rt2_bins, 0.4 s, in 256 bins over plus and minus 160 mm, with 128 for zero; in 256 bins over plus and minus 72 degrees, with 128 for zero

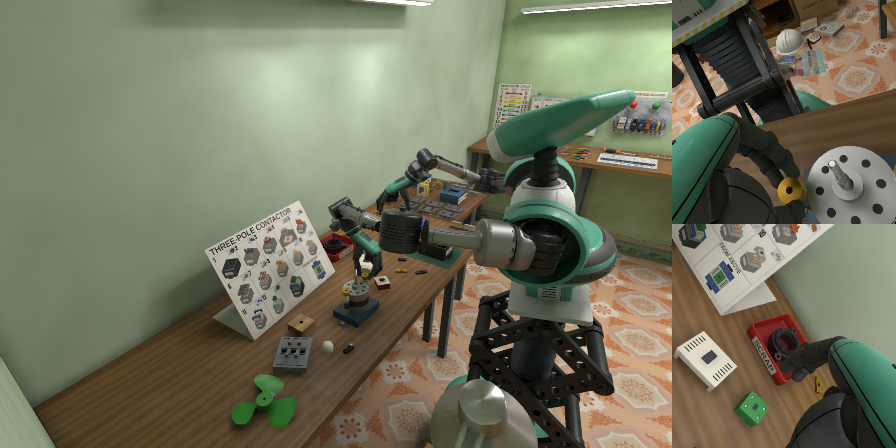R 494 -170 1007, 1 0 -100, 94 34 0, 88, tips 15 -5 125, 24 98 125, 7 98 126, -10 40 66, -21 39 59. L 487 132 918, 5 18 -98, 99 12 7, 17, tips 15 -30 124, 24 -62 125, 6 -62 124, -10 -43 56, -22 -42 51. Base. Camera 112 1028 1578, 42 -79 -44, -89 -45 -4

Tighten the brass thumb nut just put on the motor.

0 128 128 128 128 128 128 21 128 128 128 128 128 128 128 128 128 128 128 128 128 128 128 128 128 128 128 132 109 250 128 128 128 128 128 128 128 128 128 128 128 128 128 128 128 128 128 128
